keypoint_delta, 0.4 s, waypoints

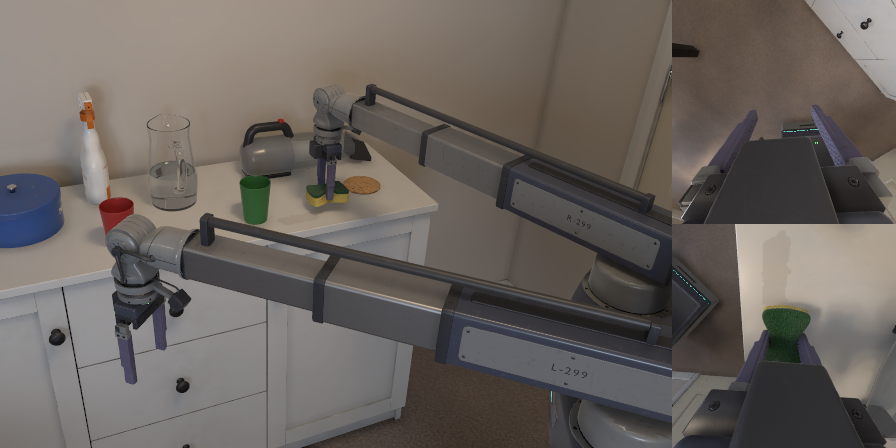R 13 816 1545, 0 100 0, -43 0 90, 40. L -281 815 908, 0 100 0, 34 0 94, 80. Camera 869, 2 51 86, 100 -5 0

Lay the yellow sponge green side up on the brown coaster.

R559500583498499506502499498 L500500500500500499500500499
